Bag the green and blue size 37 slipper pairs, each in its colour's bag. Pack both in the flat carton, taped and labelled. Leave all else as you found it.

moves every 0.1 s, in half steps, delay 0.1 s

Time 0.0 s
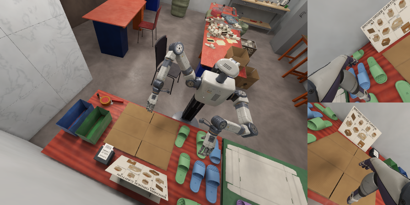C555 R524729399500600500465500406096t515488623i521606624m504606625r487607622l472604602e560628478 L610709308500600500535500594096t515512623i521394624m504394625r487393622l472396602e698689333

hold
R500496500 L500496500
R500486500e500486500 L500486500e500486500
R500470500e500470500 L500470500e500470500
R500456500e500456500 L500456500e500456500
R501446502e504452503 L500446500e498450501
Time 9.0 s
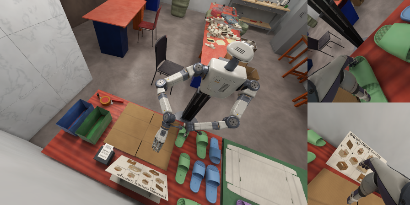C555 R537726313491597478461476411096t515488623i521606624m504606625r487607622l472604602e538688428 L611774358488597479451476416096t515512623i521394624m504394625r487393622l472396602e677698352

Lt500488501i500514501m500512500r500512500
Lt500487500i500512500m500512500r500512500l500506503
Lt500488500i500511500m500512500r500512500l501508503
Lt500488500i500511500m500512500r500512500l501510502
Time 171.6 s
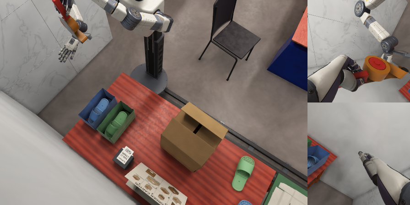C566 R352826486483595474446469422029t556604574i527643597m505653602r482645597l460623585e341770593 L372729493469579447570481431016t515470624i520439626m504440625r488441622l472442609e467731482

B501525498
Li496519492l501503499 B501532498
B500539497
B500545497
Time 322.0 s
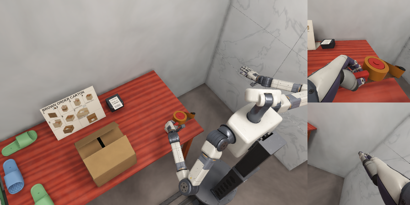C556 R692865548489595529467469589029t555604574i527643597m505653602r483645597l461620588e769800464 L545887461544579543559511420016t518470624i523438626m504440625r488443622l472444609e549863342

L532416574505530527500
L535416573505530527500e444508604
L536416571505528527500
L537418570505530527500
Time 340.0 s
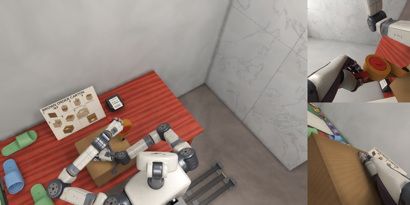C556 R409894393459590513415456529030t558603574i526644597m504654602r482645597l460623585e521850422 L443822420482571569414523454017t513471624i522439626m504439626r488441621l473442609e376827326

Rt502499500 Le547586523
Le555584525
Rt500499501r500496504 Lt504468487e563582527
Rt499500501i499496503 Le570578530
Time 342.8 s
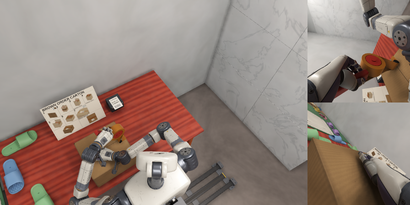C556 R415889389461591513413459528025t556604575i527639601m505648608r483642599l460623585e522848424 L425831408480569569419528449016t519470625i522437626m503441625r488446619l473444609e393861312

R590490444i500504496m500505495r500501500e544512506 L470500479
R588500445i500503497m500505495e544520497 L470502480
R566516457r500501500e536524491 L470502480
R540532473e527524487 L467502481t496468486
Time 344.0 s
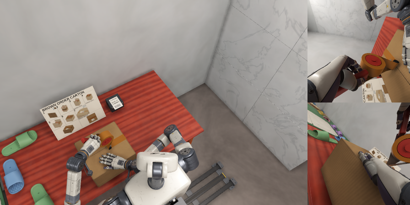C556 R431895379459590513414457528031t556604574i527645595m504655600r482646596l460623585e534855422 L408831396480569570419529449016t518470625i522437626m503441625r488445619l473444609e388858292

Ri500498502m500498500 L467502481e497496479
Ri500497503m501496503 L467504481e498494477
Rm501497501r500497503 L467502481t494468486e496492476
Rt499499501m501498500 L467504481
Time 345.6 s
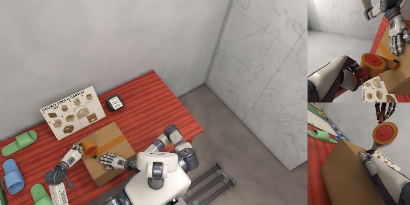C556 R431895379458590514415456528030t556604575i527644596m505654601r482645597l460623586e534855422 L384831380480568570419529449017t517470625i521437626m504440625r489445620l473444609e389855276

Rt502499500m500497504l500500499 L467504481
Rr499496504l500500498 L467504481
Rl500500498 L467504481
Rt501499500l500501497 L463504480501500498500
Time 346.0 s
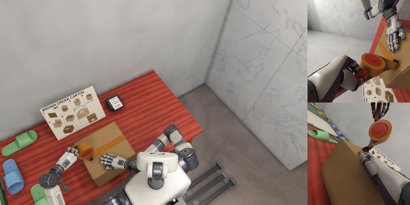C556 R431895379458590514415456528030t556604574i527643597m505654602r482645597l460622587e534855422 L378832376480568570419529449017t517470625i521437626m504441625r489445620l473444609e389855274

Rm500496504l499502496 L454502475504500491500
Rl499502495 L445500471511500483500
Rt500500501l499503494 L439496465512498479500
Rt499501501l499503493 L439496465513498478500
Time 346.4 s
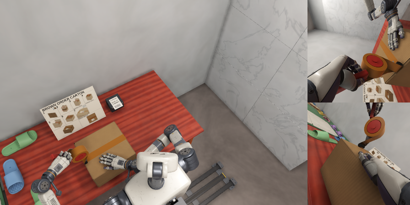C556 R431895379458590514415456528030t556603574i527644596m504654601r482645597l460623585e534855422 L368831370487565575423541451016t513470624i522439625m504439626r488441621l472442609e392857273

Rt500500501r500496505l499503495 L441494466516500477500i499517493r500508497l501502500
Rm500496504l500501499 L444502465518500473500t500467487i499514495
R502514501l501498503 L445524466519500471500
Rt502499500r500496504l501497505 L449546468520500470500t502467487r501509496l501505499
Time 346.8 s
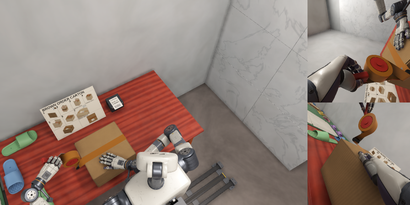C556 R431895379458590514415456528030t556604575i527643597m504654601r482645597l460625582e534855422 L357832363498558582431558457016t511471624i522441625m504440626r487440622l472440610e394860275

L450560471523500467500
Rt501500500l500499501 L452564471523500467500
Rt499500500i500496505m500496505 L451564469521500466500
Rt499500500 L451564469521500466500t503466487
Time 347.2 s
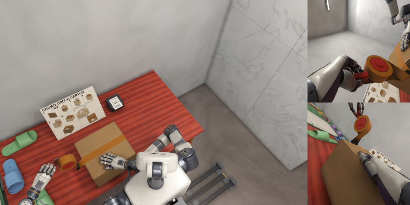C556 R431895379458590514415456528030t557603574i527644596m504654601r482645597l460622586e534855422 L348844357509544589446578467016t511472624i522441625m504440626r488440621l472440610e398865279

L453564470521498466500
Rt500500501 L459558475520498470500t504466487
Ri501496505m500495505l500501498 L476534486512500481500
Rt499500500 Lt505466487m500506497
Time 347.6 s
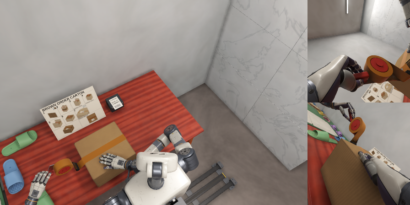C556 R431895379458590514415456528030t556604575i526644597m504654602r482645597l460622587e534855422 L341855352516530594462590478016t511472624i522441625m504440626r488440621l472440610e398866284

Ri501497504l500501497 Lt505466486
Rt499500500i501496505l499501497
Rt499500500r501496504l499501497 Lt505466486
Ri501496504l499501496 L509500509503500495500
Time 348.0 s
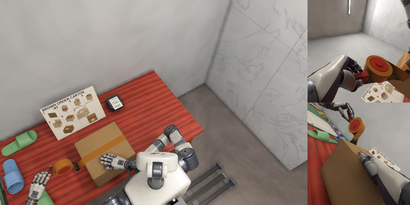C556 R431894379458590514415456528030t555604574i527644597m504653602r482645598l460622586e534855422 L341854352516530594462590477016t512472624i522441625m504440626r488441621l472441610e398866284

L524502519504500491500t506466486i498514494r501509496
Ri501496503l500502496 L534502526505500489500
Rt501500500i501497503l501500500 L536500527
Ri500495504m500495506r500496505l500500501 L530498521504500496500
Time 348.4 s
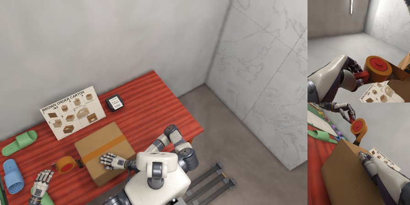C556 R431895379458590514415456528030t555604574i527644596m504654601r483645597l460624582e534855422 L346855356517528594466592479016t514471624i522439626m504440626r488441621l473442610e403870285

Rl500499502 L527498518
Rt500500501l500499502 L518498513
Ri501497504 L512500508t507466487l500505498
Rt501500501i501497503l500500501 L504508504i499512496l500506498e502500496
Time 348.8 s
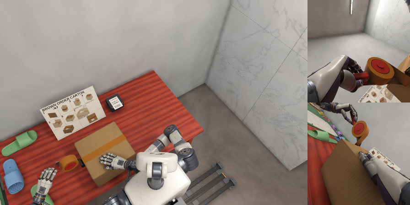C556 R431895379458590514415456528030t556604574i527644596m504654601r482645597l460623585e534855422 L350854359517528595466592479017t511473624i522442625m504441625r488441621l472439610e406872286

Ri501497504 L503516504t509465487i499511496e502500496
Rt502499500i500496505 L503522504m500505498e504502502
Rt499500500l500500499 L504522504t510464486e505506507
Rt500500501i500495506l500501499 L504524504e504506509
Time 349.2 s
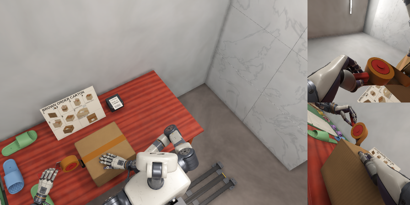C556 R431895379458590514415456528030t556604574i527644597m504654602r482645597l460623585e534855422 L350858359517528595465591479017t512473624i521442625m503441625r488441621l472440610e406872285

Rm501494506l500500499 L504524504503502495500t511464486m501504498
Rt500500501l500499500 L504524504
Rr501496504l500499501 L504524506
L504518506t511464486
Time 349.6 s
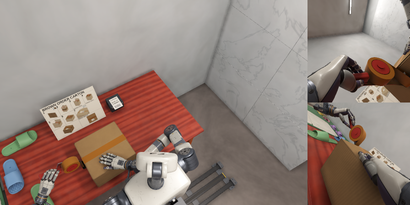C556 R431894379458590514415456528030t556604575i527643597m504653602r482645598l460623585e534855422 L350863359517528594465591479017t512473624i521442625m504441625r488441621l472440610e406872286

Rr501496504 Lt512464486r501509495
Rt501500500i501496504 L496502503498500504500
Rt500500499 L488500501490500515500
L483496498484500523500r500508496
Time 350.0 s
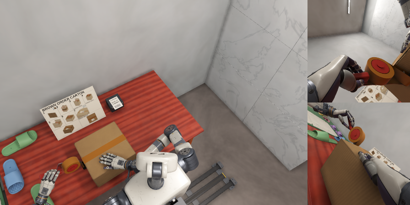C556 R431895379458590514415456528030t557603574i527643597m505653602r483645598l460623585e534855422 L349864359516532593460589476017t515472624i522440626m504440625r488442620l473442609e405871285

Rt499500500 L481490493482500527500i498515494l499504499
R502500501 L481472488482500527500t505469487i498520492m500506497r500506497l499501500
R502480501t498501501 L481448488484500528500t503470488m500507497
R502464501m500495506 L485422490485500526500t502470488
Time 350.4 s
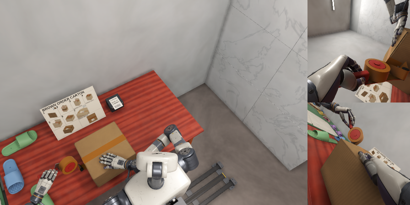C556 R431893379459590513414457528028t556604574i527641599m505651604r483643600l460623585e534854423 L345860357508547588444575465016t519469624i520437626m504440626r488443619l472444609e399866281

R502452501t501500500i499498502m500496504r500499501e484476514 L488404492487500522500l501499500
R501448498t501500500i499502498m499502498r499503497e483476516 L497392496488500519500
R501448498i499504496m499505495e484476514 L506390501490500515500
R501464498t499500500r499503497 L518394509493500514500
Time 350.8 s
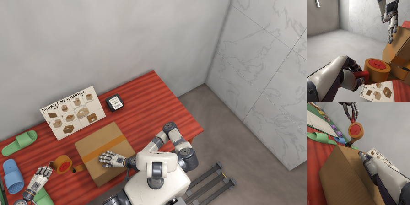C556 R432884379461591513413459528027t556604575i527642599m504651605r482644599l460623585e531850425 L344841356501556583434562458016t519469624i520437626m504440626r488443619l473443609e392859277

R499480502i500502498m500503497 L524394514494500513500t501470488e468458488
L529396519495500511500
L530396517495500511500
L521426511
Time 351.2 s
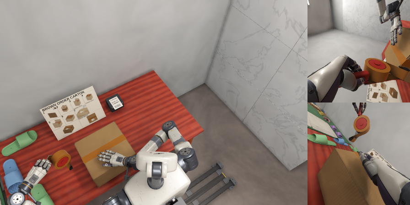C556 R431881379461591513413459528030t555604575i527644597m504654602r482645598l460623585e530849426 L349821359495561579429554455016t518469624i520437626m504440626r488443619l473443609e385850276

L511460505501500503500
R501500498
Lt500470488m500508496
hold
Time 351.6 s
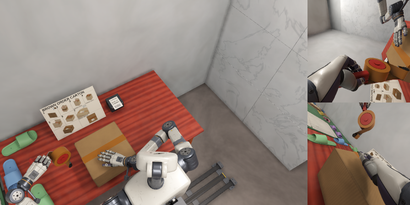C556 R431881379461591513413459528030t555604575i527644597m504654602r482645598l460623585e530849426 L350816360494561579428552455016t518469624i520437626m504440626r488443619l473443609e383848276

hold
L501498498
R502498501 L501498498
hold
hold
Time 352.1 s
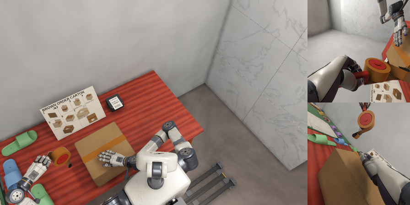C556 R432881379461591513413459528030t555604575i527644597m504654602r482645598l460623585e530849426 L350816360494561579428552455016t517469624i520437626m503440625r488443619l473443609e383848276

Lt500470488
L503498499
hold
B500499500
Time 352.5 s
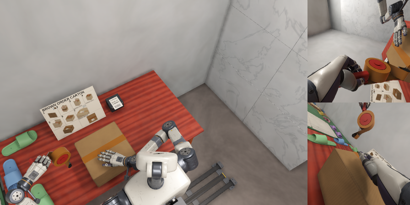C556 R432881379461591513413459528030t555604575i527644597m504654602r482645598l460623585e530849426 L350816360495561579428552455016t517470624i520437626m503440625r488442620l473443609e383848276

B500495500
Lt499470488 B500489500
B499481500
L505496503500500500500 B499474500
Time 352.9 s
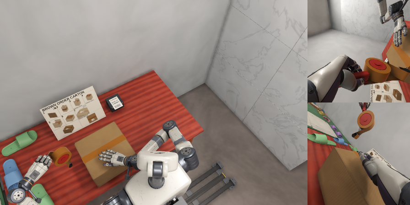C556 R434881381462591513413460528030t555604575i527644597m504654602r482645598l460623585e534849428 L353816362495561579428553455016t516470624i520438626m503440625r487442620l473443609e387848278

B500466500
B500460500
B499454500
B499447500
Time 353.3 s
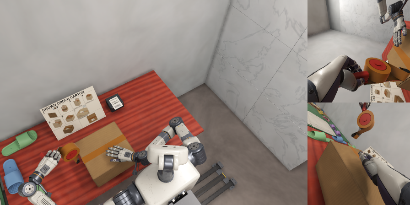C556 R448881389461591513413459528030t555604575i527644597m504654602r482645598l460623585e547849436 L366816371494561579428552455016t516470624i520438626m503440625r487442620l473442609e400848286

B499442500
B499437500
B499434500
B499430500
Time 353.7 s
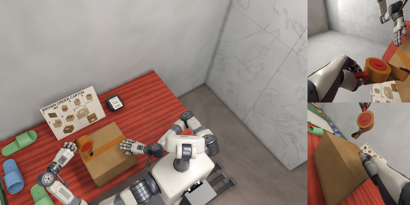C556 R470881402461591513413459528030t555604575i527644597m504654602r482645598l460623585e569849450 L388816384494561579428552455016t515470624i520438626m503440625r487442620l473442609e422848299

B499428500
R501500498 B499425500
B499423500
B499423500
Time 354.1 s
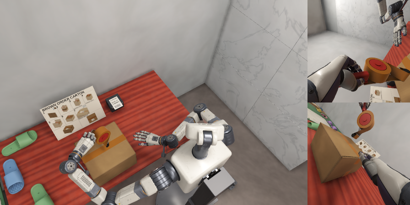C556 R495881418461591513413459528030t555604575i527644597m504654602r482645598l460623585e594849466 L414816400494561579428552455016t515470624i520438626m503440625r487442620l473442609e447848315

B499422501
B499424501
B499425500
B499428500
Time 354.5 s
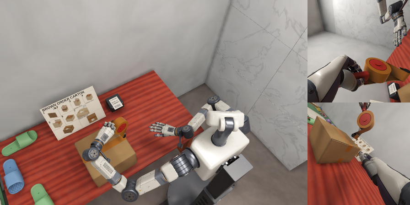C556 R525881437461591512413459528030t555604575i527644597m504654602r482645598l460623585e621849482 L444816418494561579428552455016t515470624i520438626m503440625r487442620l473442609e474848332

Lt499470487r501506498 B499431500
B499434500
B499439500
B499444500
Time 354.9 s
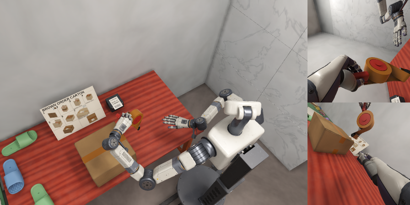C556 R546881450461591512413459528030t555604575i527644597m504654602r482645598l460623585e644849497 L464816431494561579428552455016t514471624i520439626m503440625r488441620l472442609e497848346

B499450500
B499454500
B499460500
B500468500
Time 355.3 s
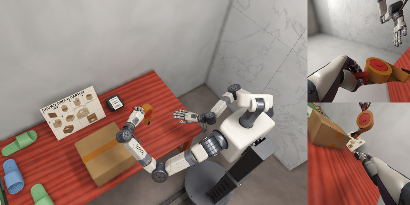C556 R562881460461591512413459528030t555604575i527644597m504654602r482645598l460623585e660849507 L480816441494561579428552454016t514471624i520439626m503440625r488441620l472442609e513848356

B500475500
B499482500
B500490500
hold
